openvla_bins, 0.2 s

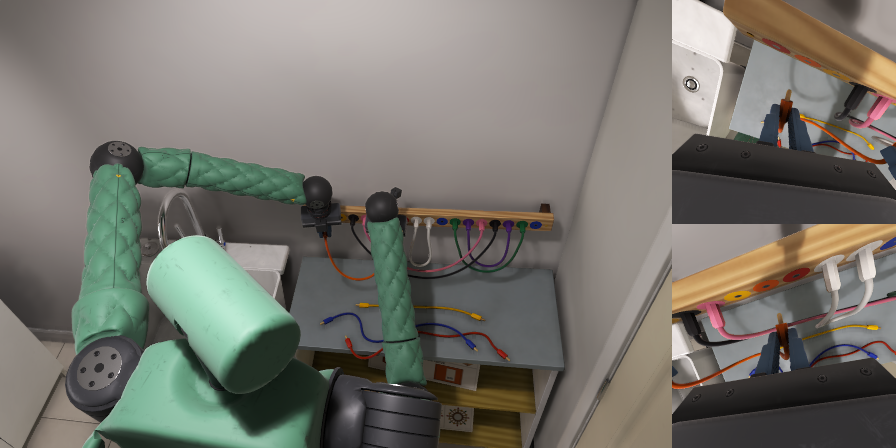R 156 36 1660, 18 37 91, 97 10 -23, 14. L -33 27 1693, 10 54 84, 99 -8 -7, 14. Camera 1534, -11 -67 -73

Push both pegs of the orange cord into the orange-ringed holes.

127 117 136 125 122 121 0 129 117 137 131 140 143 0
